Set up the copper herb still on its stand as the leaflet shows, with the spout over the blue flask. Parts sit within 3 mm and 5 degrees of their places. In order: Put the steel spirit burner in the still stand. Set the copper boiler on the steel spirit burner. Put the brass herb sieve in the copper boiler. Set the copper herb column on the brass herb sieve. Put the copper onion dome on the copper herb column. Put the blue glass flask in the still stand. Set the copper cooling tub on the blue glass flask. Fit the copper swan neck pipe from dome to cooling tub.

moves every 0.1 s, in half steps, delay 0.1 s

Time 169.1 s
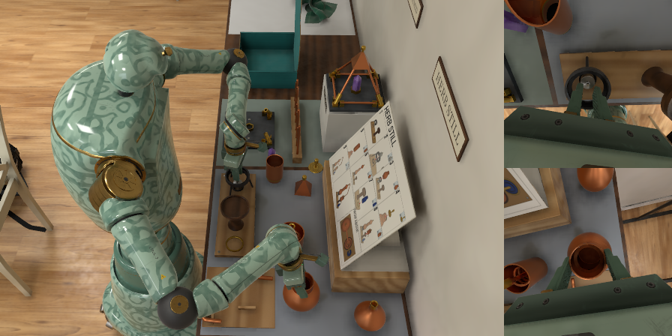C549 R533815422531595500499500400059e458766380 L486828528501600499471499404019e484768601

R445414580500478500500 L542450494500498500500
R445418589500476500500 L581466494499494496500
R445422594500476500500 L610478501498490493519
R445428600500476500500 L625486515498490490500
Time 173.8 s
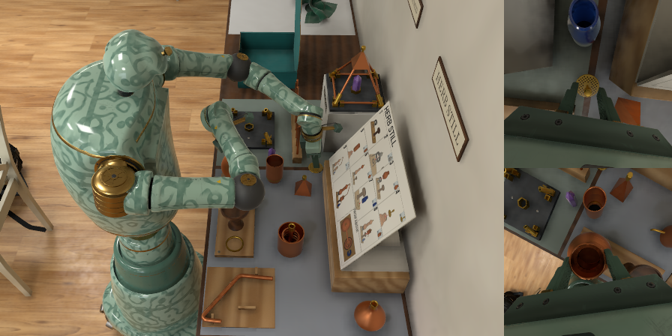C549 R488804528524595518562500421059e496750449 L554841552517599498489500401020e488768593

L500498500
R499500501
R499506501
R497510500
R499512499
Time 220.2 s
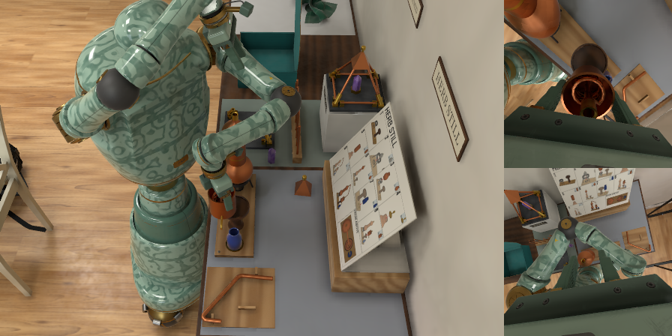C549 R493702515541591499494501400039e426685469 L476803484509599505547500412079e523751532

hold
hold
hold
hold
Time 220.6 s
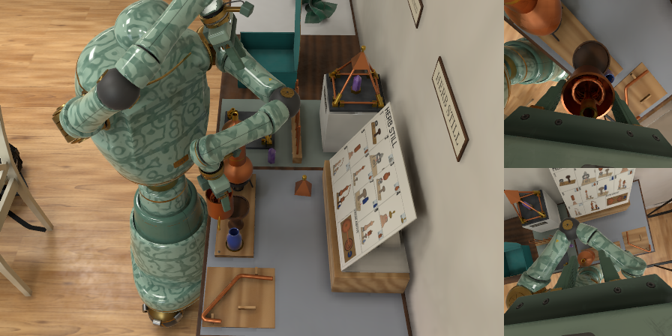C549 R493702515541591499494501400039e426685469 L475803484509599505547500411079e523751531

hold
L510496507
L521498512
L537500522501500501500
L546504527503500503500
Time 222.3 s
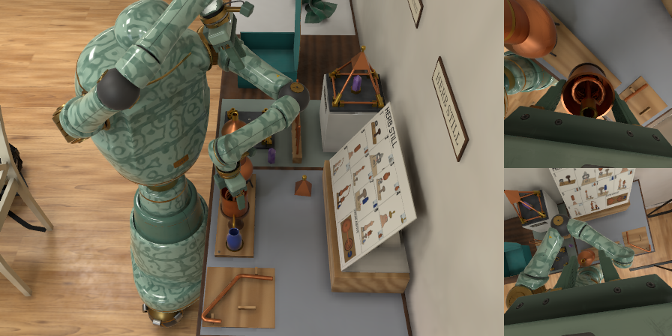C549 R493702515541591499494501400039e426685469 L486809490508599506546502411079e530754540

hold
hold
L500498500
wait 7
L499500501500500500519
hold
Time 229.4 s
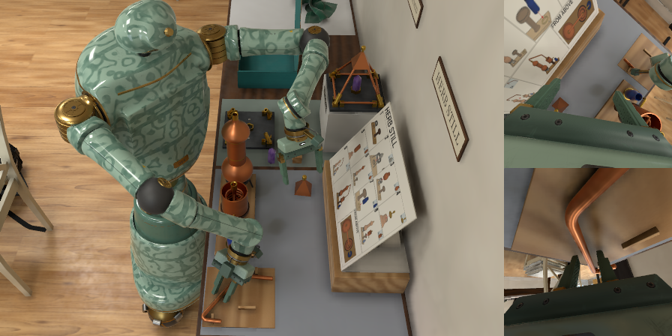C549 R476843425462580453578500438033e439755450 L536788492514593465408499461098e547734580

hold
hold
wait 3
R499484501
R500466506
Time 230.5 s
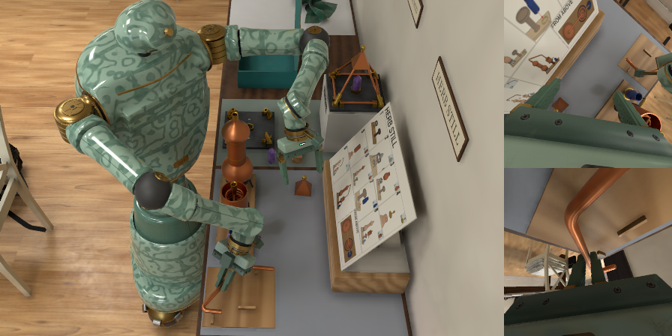C549 R477830431463581454578501437011e439743448 L536788492514593465408499461098e547734580

R500438552530530498500
R499452547535536498500
R501460542538540498500
R499460541540540496500
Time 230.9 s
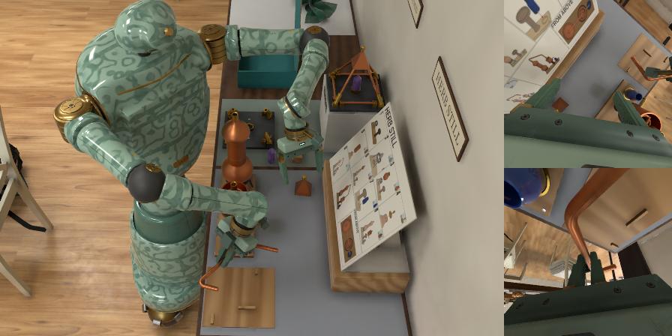C549 R477819440458588477566512425011e436738446 L535788492514593465408499461098e547734580

R498462542540540496500
R499460541540540496500
R501460542540540496500
R501458542540538496500
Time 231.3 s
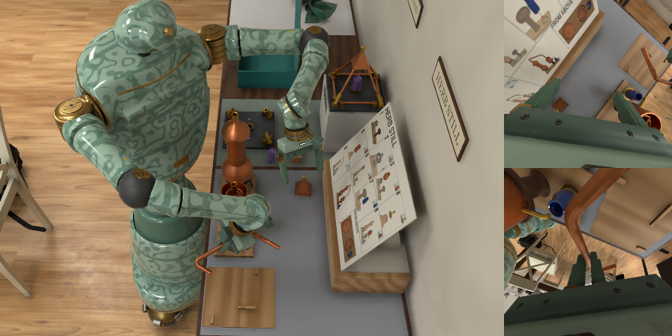C549 R477811449460590515543533416011e431738441 L535788492514593465408499461098e547734580

R501458542540538496500
R501458542540540496500
R502458541538540495500
R502456541538538495500e449538473
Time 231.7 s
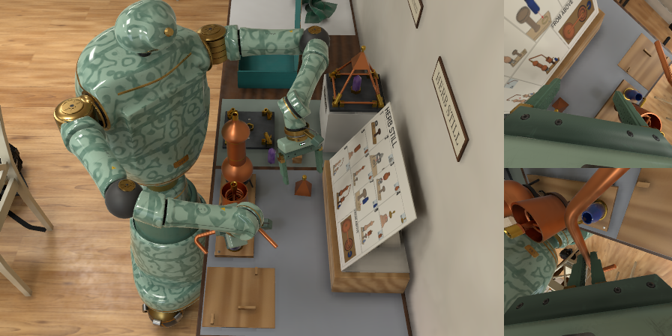C549 R478802458472582549521556420011e423741436 L536788492514593465408499461098e547734580

R504456540540538496500
R504456540540538496500
R504456540540538496500
R504454540540538496500
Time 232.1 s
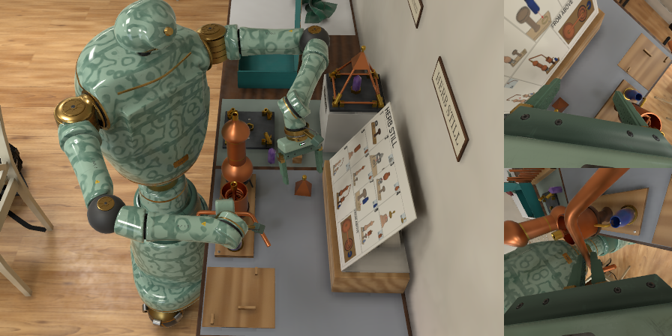C549 R479792467495563578501578437011e409751430 L536788492514593465408499461098e547734580

R505454538540538496500
R505454535538538495500
R505454535540540496500
R505454535540538496500
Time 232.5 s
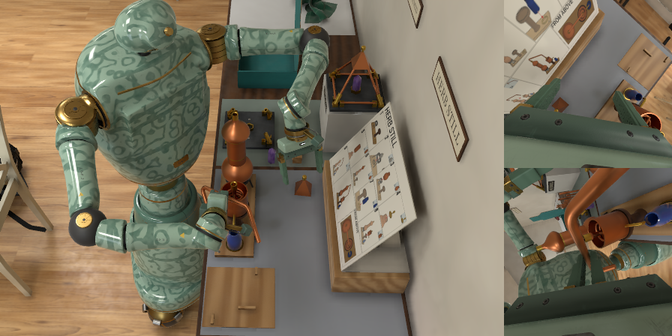C549 R480783474519539590490592462011e396761428 L536788492514593465408499461098e547734580

R505454535540538496500
R506456534538538495500
R506456534538540495500
R505456532539540494500
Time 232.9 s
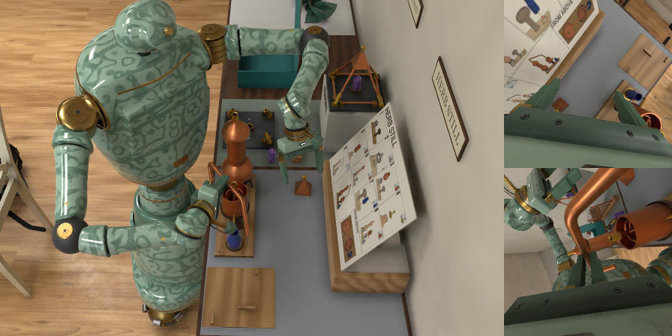C549 R482775480542516589486598489011e386768430 L536788492514593465408499461098e547734580

R506458531541538495500
R506458531540538496500
R506458531540538496500
R506458531538538495500
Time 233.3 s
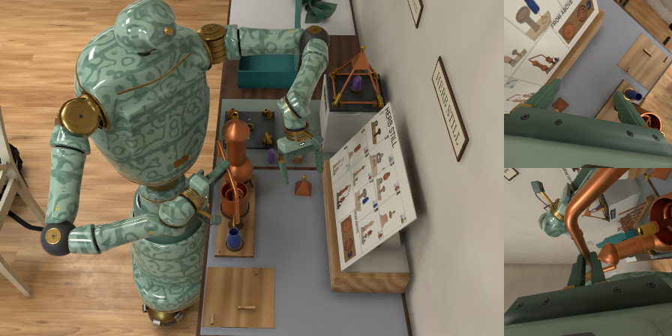C549 R483766487566491575490597520011e376777434 L535788492514593465408499461098e547734580

R508458535538538495500
R509454545535536495500
R510450562523524497500
R511452575511512497500
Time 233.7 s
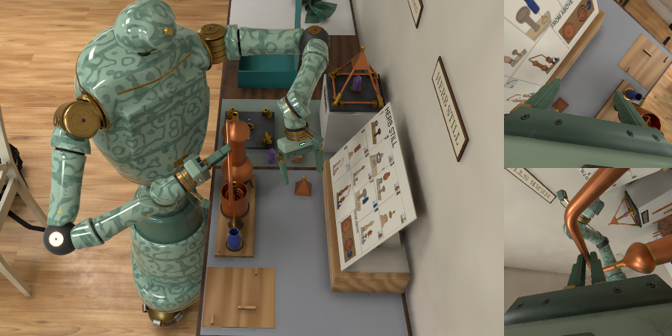C549 R485757494582471550502588547011e374789442 L535788492514593466408499461098e547734580

R512468562
R509486539
R503496520
R500500511
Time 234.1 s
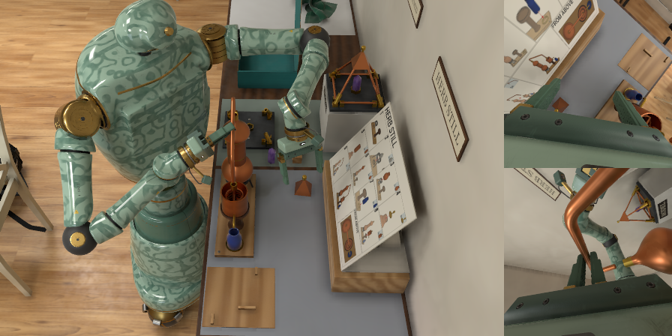C549 R487751507584468544506586551011e385790442 L536788492514593466408499461098e547734580

hold
hold
hold
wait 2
R500500500
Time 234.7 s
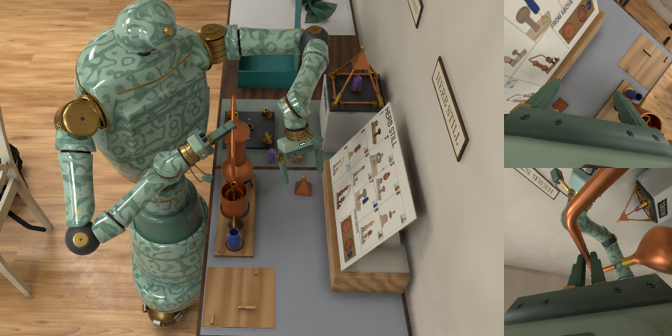C549 R488751508584468544506586551011e386790443 L535788492514593465408499461098e547734580

R500504500
R500508500500502500500
R500510500
R499510501
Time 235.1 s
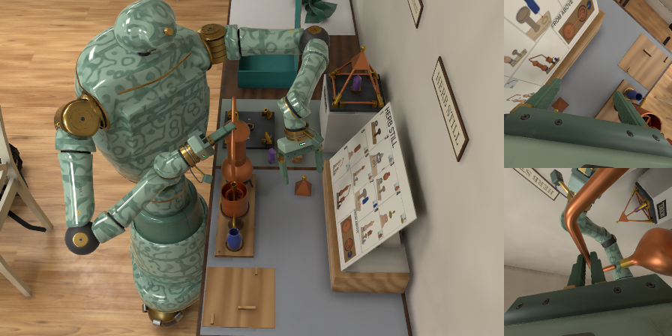C549 R488752508584468543506586551011e386792444 L535788492514593465408499461098e547734580

R499510501
R499510501
R499510501
R501510501500502500500
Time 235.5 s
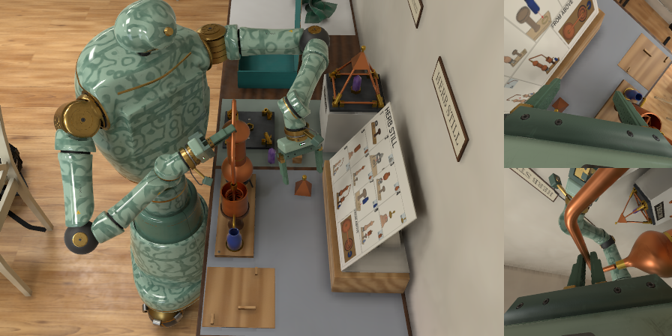C549 R488754508584468543506586551011e385793445 L535788492514593465408499461098e547734580

R501510501
R499510501
R499510501
R500512500
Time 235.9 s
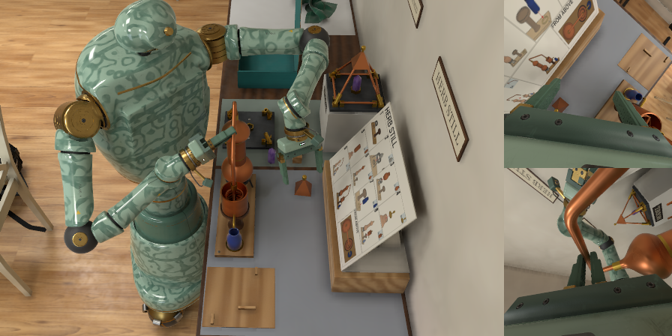C549 R488757508585468543507586551011e383795447 L535788492514593465408499461098e547734580

R500510500
R499510501
R499510501
R500510500
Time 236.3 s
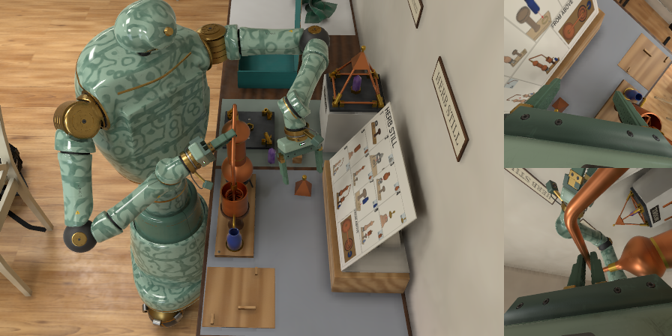C549 R488759508585468543507586551011e382797449 L535788492514593465408499461098e547734580

R500510500
R499510501
R500500500
hold
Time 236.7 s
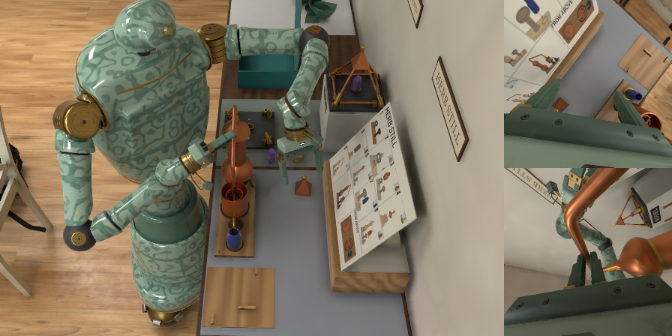C549 R488760508585467542508586551011e381799451 L535788492514593465408499461098e547734580

hold
hold
hold
hold
R499500501500500500525
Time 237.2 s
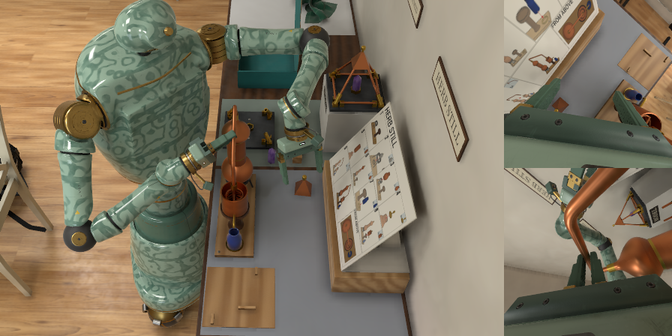C549 R488760508585468543507586551011e381798450 L535788492514593465408499461098e547734580

hold
hold
hold
R494500497
R484504493
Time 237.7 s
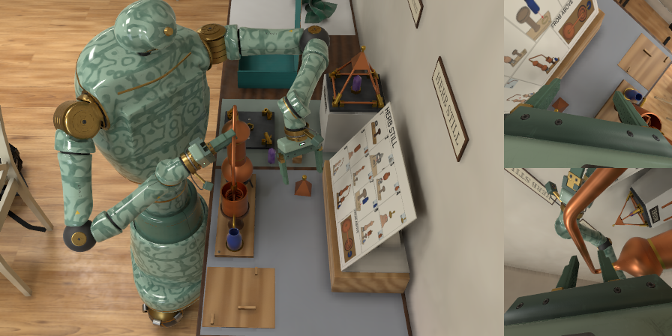C549 R488760508585468543507586551036e381798450 L535788492514593465408499461098e547734580

R469510484
R450518474
R436522469
R430524466
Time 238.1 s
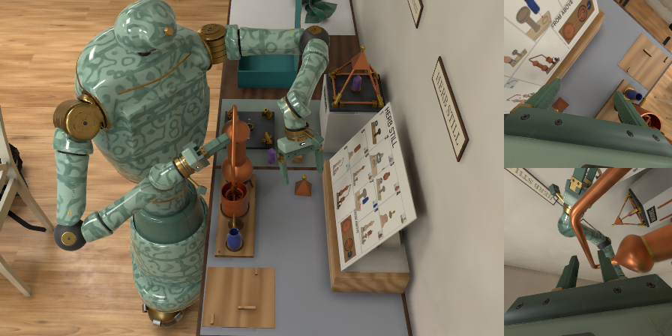C549 R482762505585468543507586551036e372799452 L536788492514593465408499461098e547734580

R439522469
R456516477
R474510486
hold
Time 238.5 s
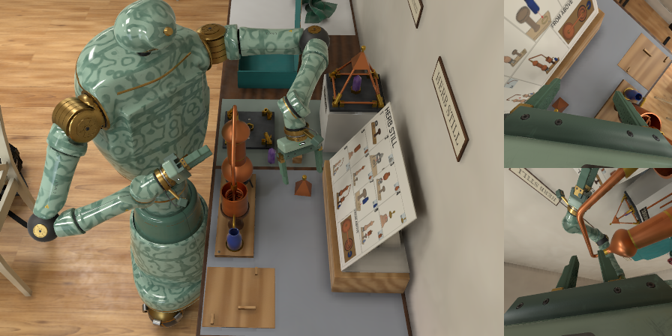C549 R468767498585469543506586551036e352798460 L535788492514593465408499461098e547734580

R497500500
hold
hold
hold
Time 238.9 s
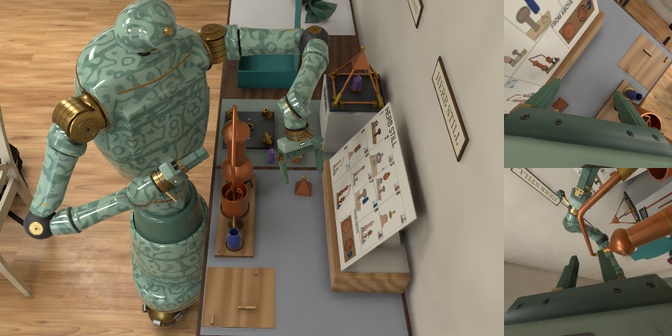C549 R468768498585468543507586551036e351798460 L536788492514593465408499461098e547734580

hold
hold
hold
hold
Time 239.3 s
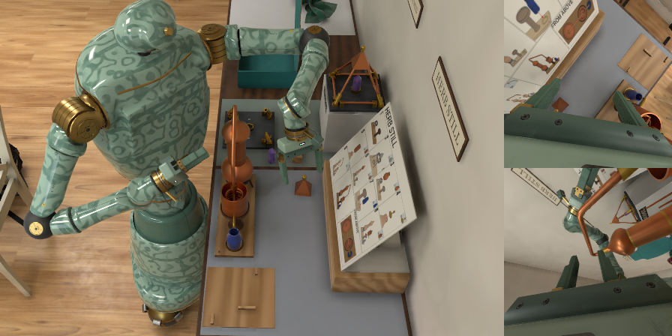C549 R468768498585468543507586551036e351798461 L535788492514593465408499461098e547734580

hold
hold
hold
hold
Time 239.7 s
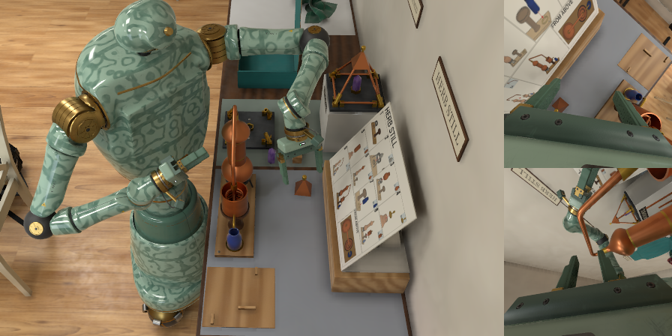C549 R468768498585468543507586551036e351798461 L535788492514593465408499461098e547734580

done
